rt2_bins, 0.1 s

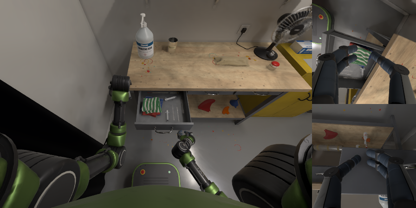R 382 -201 789, 64 0 -77, -11 99 -9, 11, tips 0 -15 145, 12 13 147, -12 14 146. L 565 185 1018, 14 4 -99, 95 26 14, 29, tips 0 24 145, 12 -22 147, -12 -22 146. Base. Head 0 58. Camera 101 0 1639, 53 0 -85, 0 -100 0

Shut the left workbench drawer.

0 130 128 128 128 128 128 231 128 128 128 128 128 128 128 128 128 128 128 128 128 128 128 197 128 128 128 128 128 128 128 128 128 128 128 128 128 128
